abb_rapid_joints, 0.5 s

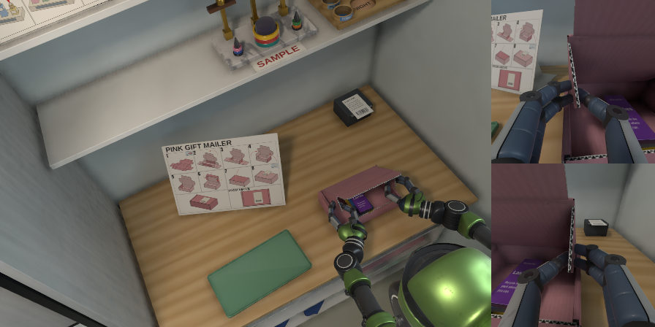R joints -3 -14 82 103 -40 -24, 548 -126 112, 99 4 -11, 5 -99 10, 0, tips 0 -9 144, 12 8 146, -12 7 145. L joints -9 -12 81 103 -38 -24, 553 89 112, 99 -10 -11, -11 -99 -10, 0, tips 0 9 145, 12 -9 146, -12 -5 146. Torso joints 717. Base. Camera 14 487 1411, 55 -13 -83, -42 -90 -14
T_ROB_R: MoveAbsJ [-3.4,-13.9,82.2,102.8,-40.1,-23.6], vmax, fine, tool0;
T_ROB_R: g_MoveTo 0.0;
T_ROB_R: Set_thumb [0.0,-8.7,144.1];
T_ROB_R: Set_index [11.5,8.0,146.0];
T_ROB_R: Set_middle [-11.5,6.6,145.0];
T_ROB_L: MoveAbsJ [-8.7,-12.0,80.8,103.1,-38.0,-23.6], vmax, fine, tool0;
T_ROB_L: g_MoveTo 0.0;
T_ROB_L: Set_thumb [0.0,9.1,144.5];
T_ROB_L: Set_index [11.5,-8.6,146.0];
T_ROB_L: Set_middle [-11.5,-5.0,146.1];
Set_torso [716.9];
Set_base [0.0,0.0,0.0];

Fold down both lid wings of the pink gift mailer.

T_ROB_R: MoveAbsJ [-2.9,-12.9,77.6,106.5,-41.8,-34.1], vmax, fine, tool0;
T_ROB_R: Set_thumb [0.0,-2.0,141.6];
T_ROB_R: Set_index [11.5,-5.0,140.4];
T_ROB_R: Set_middle [-11.5,3.6,143.7];
T_ROB_L: MoveAbsJ [-8.2,-11.1,76.5,106.7,-39.9,-33.3], vmax, fine, tool0;
T_ROB_L: Set_thumb [0.0,-0.6,140.0];
T_ROB_L: Set_index [11.5,2.1,141.9];
T_ROB_L: Set_middle [-11.5,1.5,143.3];
Set_base [0.1,0.0,0.0];
